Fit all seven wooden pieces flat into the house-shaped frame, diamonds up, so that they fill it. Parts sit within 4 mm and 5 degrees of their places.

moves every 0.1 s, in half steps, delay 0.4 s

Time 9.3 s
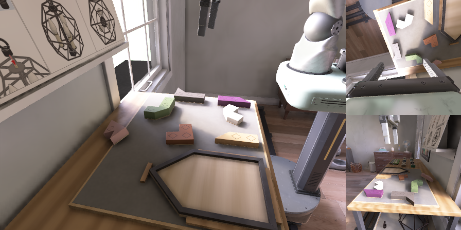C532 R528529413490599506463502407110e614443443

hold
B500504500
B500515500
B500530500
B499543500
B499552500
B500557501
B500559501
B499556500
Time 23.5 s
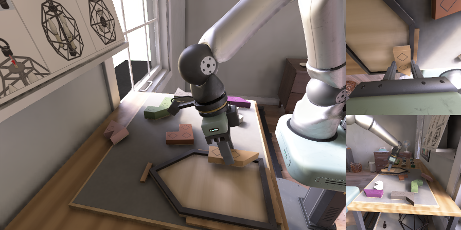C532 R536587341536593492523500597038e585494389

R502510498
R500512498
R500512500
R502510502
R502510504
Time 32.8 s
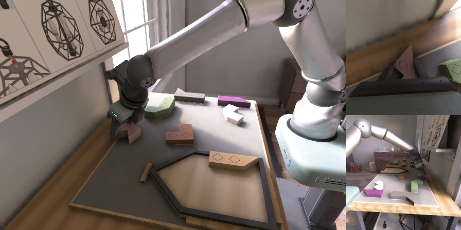C532 R461591377458588524551500586055e569508381

R537482458493438489500
R538486454498434496500
R540490454504430500500
R542494453512430503500
R542496455517432506500
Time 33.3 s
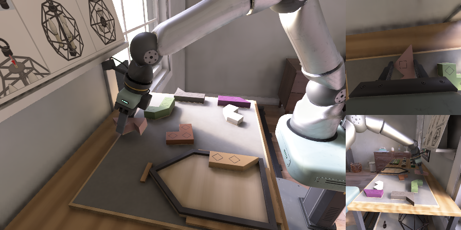C532 R469584369464593501512503599055e573501392

R542496453519432506500
R542496453521432507500
R540498454521432507500
R540500454521432507500
R540502454519434506500
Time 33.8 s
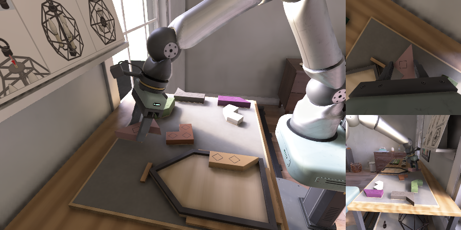C532 R479582357465593489454493589055e578497397

R542500453518434504500
R540502454516432498500
R537504456511432491500
R535506458502434484500
R535506462496438479500
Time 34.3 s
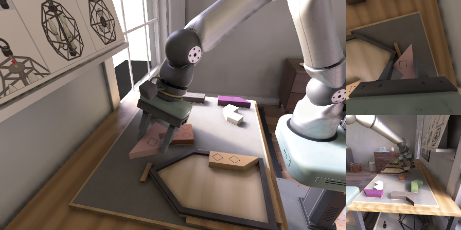C532 R491582343468593485409475534055e581495398

R530510465489442477500
R526510469483448474500
R521510476481458474500
R516510480481466476500
R512512485482476480500
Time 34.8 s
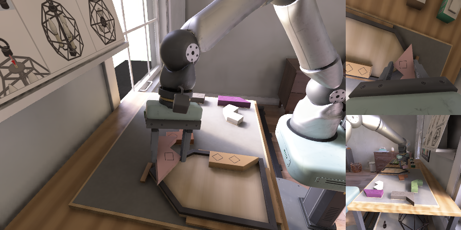C532 R501583331495596473404488474055e571501403

R507514491486484486500
R505508495491490493500
hold
hold
R500500500
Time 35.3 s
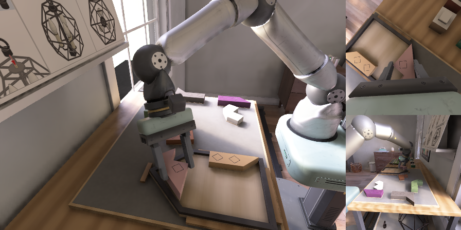C532 R505586327523589461414500449055e560512407

R500506500
R502510500502502498500
R502512500
R500510500
R498510500
R498510500
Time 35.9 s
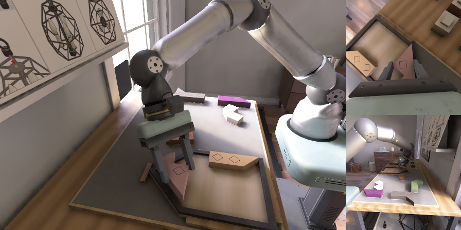C532 R506588326525588459415500447055e557515408

R498508500
R498504500
hold
hold
R500502500500500500510
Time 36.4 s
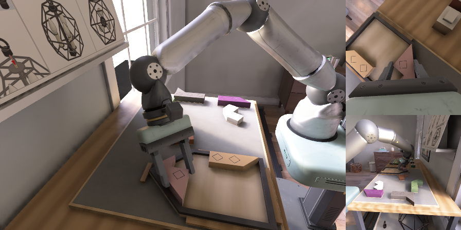C532 R505590326526588460415501447055e557516407

R500502500500500500508
hold
hold
R498488504
R495466507
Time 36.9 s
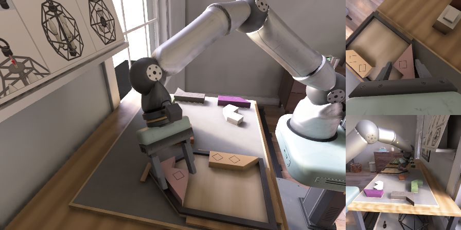C532 R505591326526588460415501447063e556517407

R502454520507506511500
R514460538517518528500
R529468558523530541494
R541478575527540547500
R554484589523548543500
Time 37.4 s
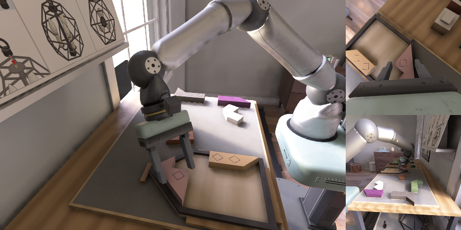C532 R505586328525588460415500448063e557516408

R563488600516552532500
R565492610508552519500
R569494611499550506500
R571498611495550495500
R570502609493550491500
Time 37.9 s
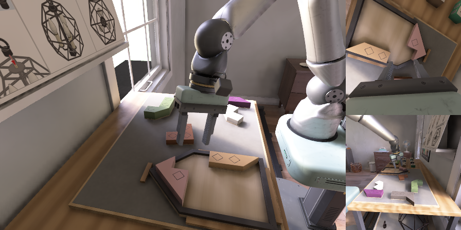C532 R517579350475595482405472483057e600485407

R570504607491550489500
R570506607488548486500
R570510607482548482500
R568514605476546479500
R558518589474540481500
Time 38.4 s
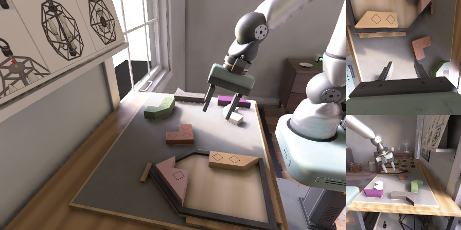C532 R535578377469595490407473526057e628480402

R541522563477530487500
R524520535485516494500
R509510513494506497500
hold
R498500500
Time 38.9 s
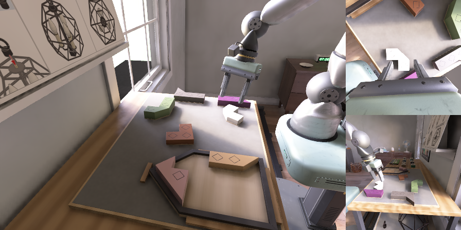C532 R552582404478596482425495566057e642481398

hold
R498512498
R493534491
R489544487
R491540489
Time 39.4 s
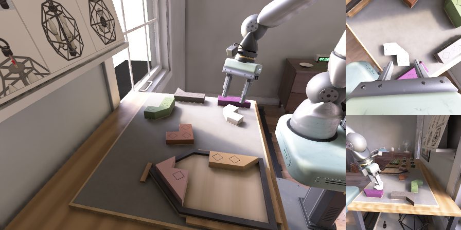C532 R554584407479595479428500569057e641481399

R497526494
R498510498
R500502500
hold
R500500500498500500474
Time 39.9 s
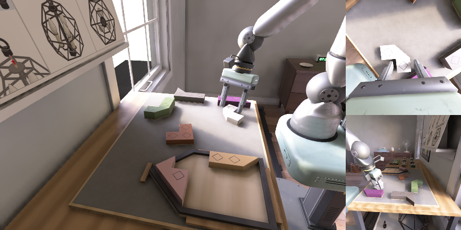C532 R552593405479596479428500569057e633480403

hold
hold
hold
hold
hold
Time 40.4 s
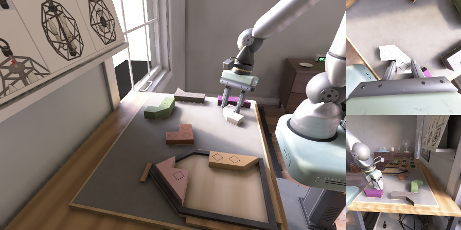C532 R552594405479595478428500569038e633480403

R500480498502500500500
R495458491506506501500
R478452461512522503500e538504466
R460458429515536508500e527504463
R448466409505544507500e501502478
R444474399492550503500
R440484394482550500500
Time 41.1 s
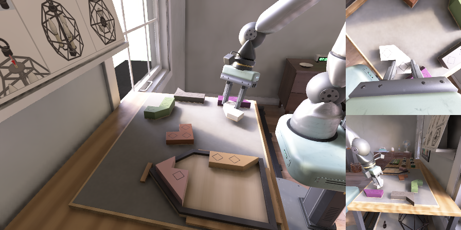C532 R551588403478596482431497572038e636480401

R442488394478548497500
R442492398478548495500
R445494401480546496500
R449500405488544497500e392516531
R452506414500542496500e389526501
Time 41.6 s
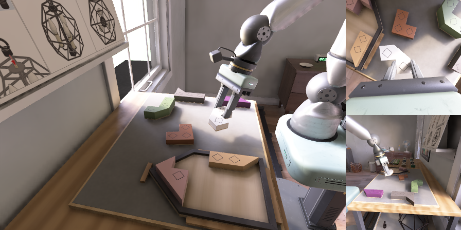C532 R535580374471595491472500596038e628480400

R457512424508538497500
R466518444512530499500
R480518463512522501500
R492510483
R498502496502502502500
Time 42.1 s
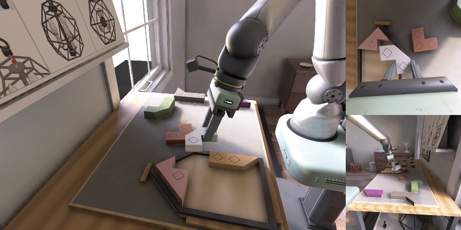C532 R522580351471596496508507599038e604484406

hold
hold
R500502502
R500506504
R498508504
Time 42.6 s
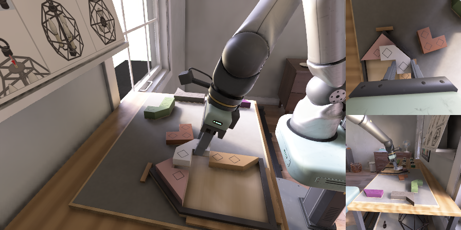C532 R518583344471595506521500598038e592489400

R498510502
R500512500
R500510498
R498510498
R500510500
R500510500500502500500
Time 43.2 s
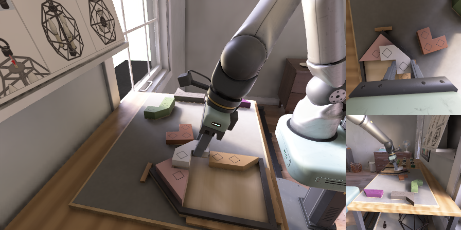C532 R518585345471595506521500598038e591489400

R500510500
R500510500
R502510500
R500512500
R500512500
